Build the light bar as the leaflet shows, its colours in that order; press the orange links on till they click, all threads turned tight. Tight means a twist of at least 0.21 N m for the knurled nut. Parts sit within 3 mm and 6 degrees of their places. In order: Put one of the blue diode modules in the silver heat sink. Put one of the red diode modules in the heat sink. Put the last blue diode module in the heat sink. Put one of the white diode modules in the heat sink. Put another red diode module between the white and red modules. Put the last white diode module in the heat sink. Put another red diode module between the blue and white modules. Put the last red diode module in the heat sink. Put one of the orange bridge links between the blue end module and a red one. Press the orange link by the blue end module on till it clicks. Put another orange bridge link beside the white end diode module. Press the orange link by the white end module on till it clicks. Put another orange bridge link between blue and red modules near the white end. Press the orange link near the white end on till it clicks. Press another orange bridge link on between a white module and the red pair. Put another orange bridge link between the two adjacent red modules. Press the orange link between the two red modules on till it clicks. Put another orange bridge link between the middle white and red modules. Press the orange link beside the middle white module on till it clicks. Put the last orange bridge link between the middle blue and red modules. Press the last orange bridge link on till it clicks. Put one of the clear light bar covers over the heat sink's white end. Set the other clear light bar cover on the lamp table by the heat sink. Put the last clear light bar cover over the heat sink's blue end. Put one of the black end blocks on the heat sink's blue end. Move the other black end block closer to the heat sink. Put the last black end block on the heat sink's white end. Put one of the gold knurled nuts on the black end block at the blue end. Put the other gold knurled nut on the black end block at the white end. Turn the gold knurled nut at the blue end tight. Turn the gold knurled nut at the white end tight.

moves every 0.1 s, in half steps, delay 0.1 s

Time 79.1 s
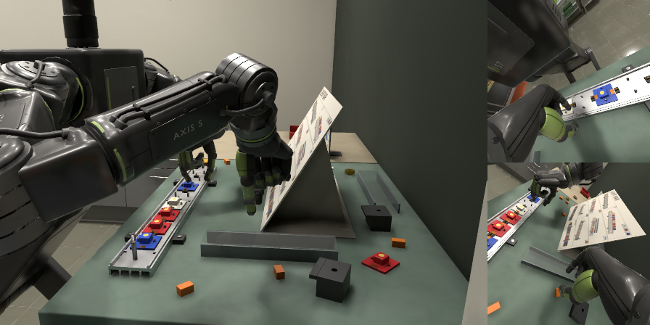C515 R504557400500600500529500596015t515525624i515568625m507543574r490540566l479539560e443529333 L474571477502600494598500520016t515475624i515431625m506457574r490459566l479461560e494541552

L546500599494466498500
L548500597495464496500
L548500597494464498500
L547498595493464496500
L546498593494462495500
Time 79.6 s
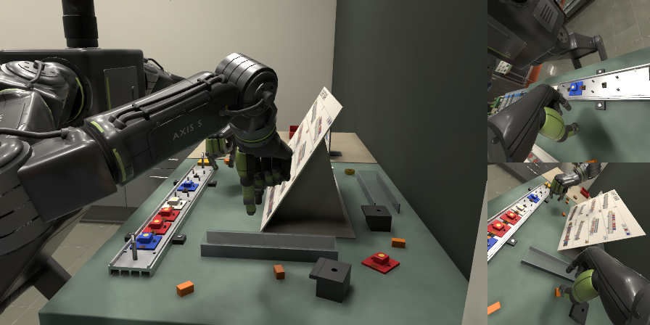C515 R504557400500600500529500596015t515525624i515568625m507543574r490540566l479539560e443529333 L488571504507599488585500552016t515475624i515431625m506456574r490459566l479461560e469533581

L546500593495462493500
L549500590495464493500
L553498589494464495500
L557498584494462495500
L562498581495462493500
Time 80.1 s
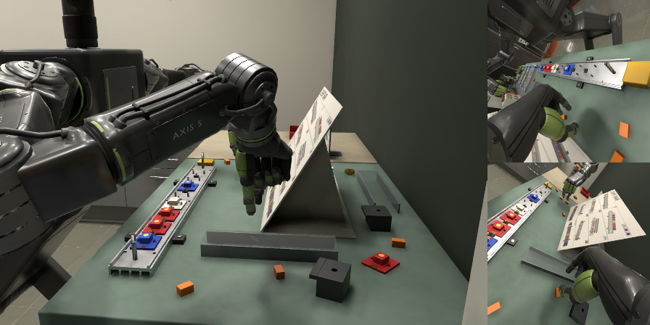C515 R504557400500600500529500596015t515525624i515568625m507543574r490540566l479539560e443529333 L502571530517598486562501579016t515475624i515431625m506456574r490459566l479461560e450522591

L570500575498464493500
L580500567498464493500
L587498555498464493500
L593498542499466492500e537520488
L601498527499468492500e551522481
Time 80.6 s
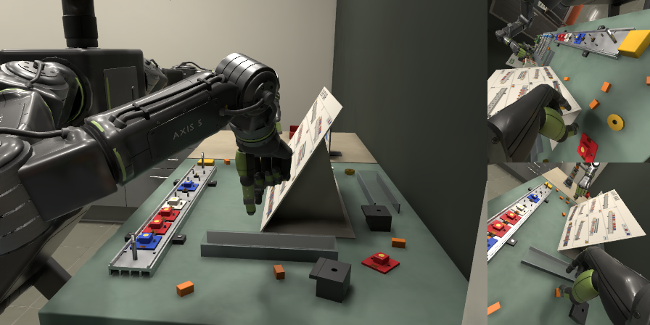C515 R504557400500600500529501596015t515525624i515568625m507543574r490540566l479539560e443529333 L523571550527596491530501595016t515475624i515431625m506456574r490459566l479461560e449522591

L604496514499468492500
L606498503501470493500
L608500499501472493500
L602510496501476493500
L588522497501480493500
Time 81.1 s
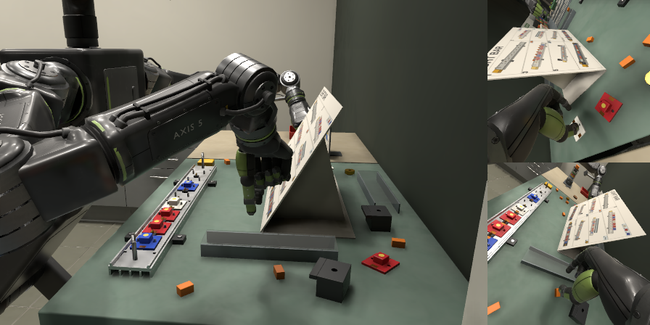C515 R504557400500600499529501596015t515525624i515568625m507543574r490540566l479539560e443529333 L552572556534594499502501600016t515475624i515431625m506456574r490459566l479461560e466529583

L552528495501486496500
L518526495
L501516496
hold
hold
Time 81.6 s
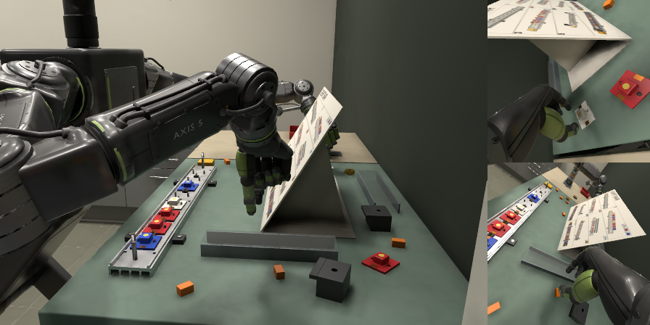C515 R504557400500600499529501596015t515525624i515568625m507543574r490540566l479539560e443529333 L565579557537593503491500600016t515475624i515431625m506456574r490459566l479461560e475533577

hold
hold
hold
L494500498
L493506496500498500500
L493512496
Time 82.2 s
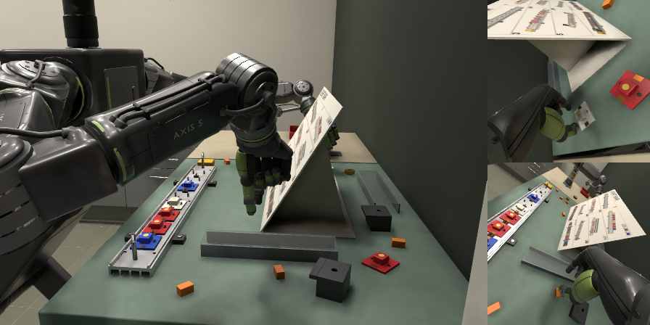C515 R504557400500600500529501596015t515525624i515568625m507543574r490540566l479539560e443529333 L565579556537593503491500600016t515475624i515431625m506456574r490459566l479461560e475533577

L493516496501498498500
L495520496
L497520497
L498514499
L498510499
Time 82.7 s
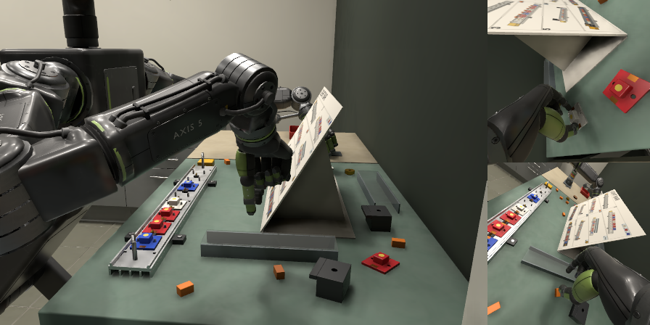C515 R504557400500600499529501596015t515525624i515568625m507543574r490540566l479539560e443529333 L564585555537593504490499599016t515475624i515431625m506456574r490459566l479461560e473535577

Le503496500
Lt501499500
hold
hold
L499498502499496502500t501495500i500505500
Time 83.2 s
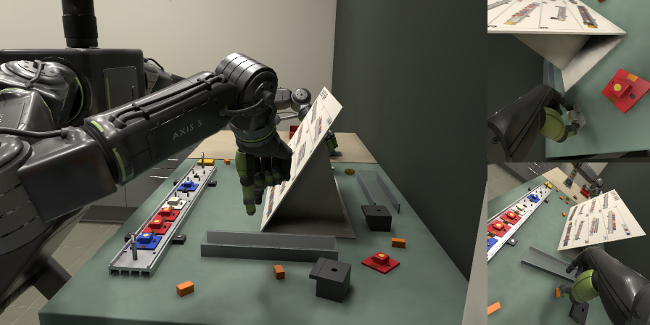C515 R504557400500600500529500596015t515525624i515568625m507543574r490540566l479539560e443529333 L564585555538593504490499599016t514475624i515431625m507456574r490459566l479461560e473535577

L497492500499494502500
L497492500t501495500i500505500
L497494500498498499500t500496500i500505500
Lt500501500i500501500
L498496499500500500500t501488497i502513496m500500498r500500498l500500499
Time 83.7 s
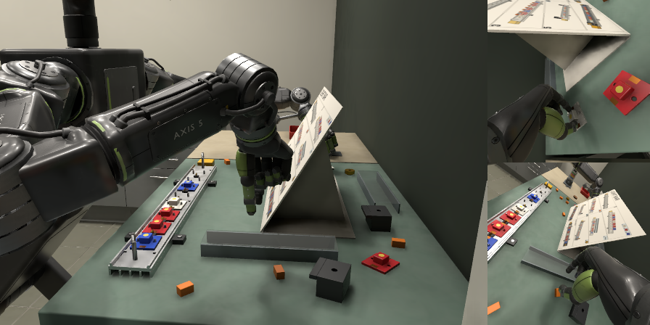C515 R504557400500600499529501596015t515525624i515568625m507543574r490540566l479539560e443529333 L564584556537593505486501599009t515471625i515436626m506456574r490459566l479461560e472535578

Lt502476491i504524490m500500497r500500497l500500497
Lt504467486i506530485m500500497l501500497
Lm500500497r500500497l501499497
Lt504468486i506531485m500500497r500500497l501499497
L497494500m500500497
L497484500m500500497r500500497l500500498
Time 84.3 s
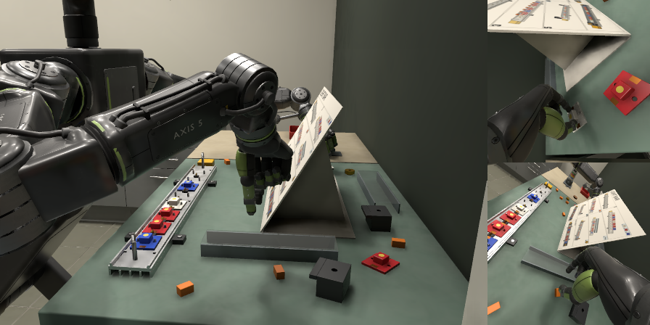C515 R504557400500600499529501596015t515525624i515568625m507543574r490540566l479539560e443529333 L564584556537593505487500599006t515469624i516439625m507456570r490459562l479460556e473535578

L497468500
L497442500m500500497r500499497l500500498
L497418500
L498406499m500500497r500499498l500499498
L497410497
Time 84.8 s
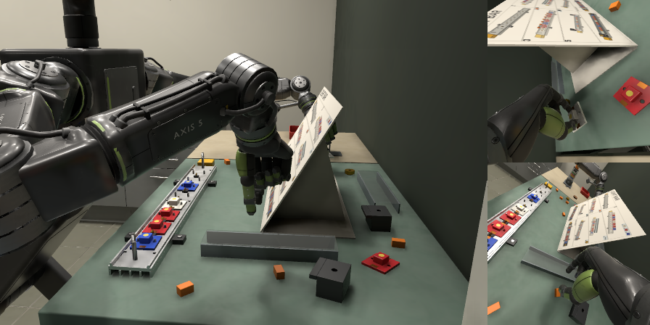C515 R504557400500600499529501596015t515525624i515568625m507543574r490540566l479539560e443529333 L564573556537593504486501599006t515469624i516438625m507456566r490459558l479460553e472531579

L498434499
L498458499m500499498r500499499l500499499
L498480499
hold
hold
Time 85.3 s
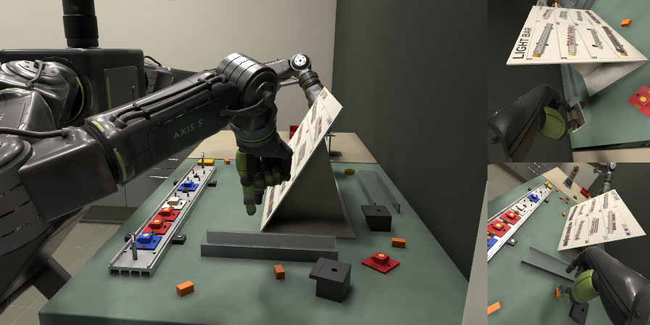C515 R504557400500600499529501596015t515525624i515568625m507543574r490540566l479539560e443529333 L564558556537593504486501599007t515469624i516438625m507455563r490458557l478459551e474526579

B499500501
B493498509
B482494525
B470489542
B460486554
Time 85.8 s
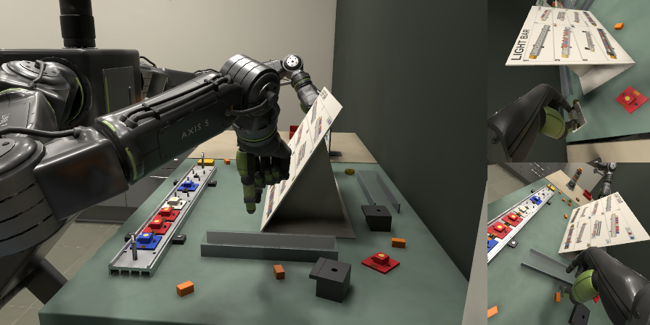C515 R503557404499600499524501597015t515525624i515568625m507543574r490540566l479539560e443529333 L555559562536593506482501598007t515469624i516438625m507455562r490458556l478458551e466526580

B454483562
B452482564
B455484561
B461486553
B471489541
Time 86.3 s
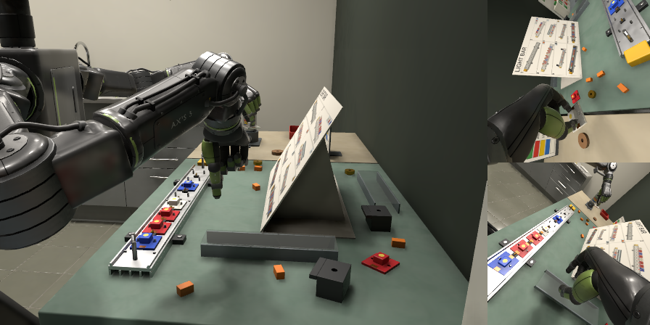C515 R487556418500600500503500600015t515525624i515568625m507543574r490540566l479539560e447529337 L505557583535593514461501592007t515469624i516438625m507455562r490458556l478458551e413526582

L506502500502500501500 B482493526
hold
hold
hold
L499498502
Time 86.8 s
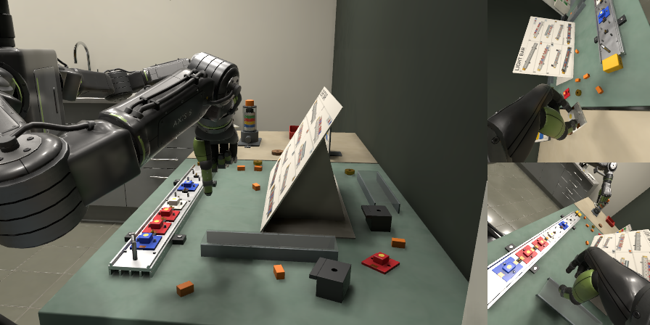C515 R483557422500600500494500600015t515525624i515568625m507543574r490540566l479539560e449529338 L486557588533593517454500589007t515469624i516438625m507455562r490458556l478458551e395526580

hold
hold
hold
hold
hold
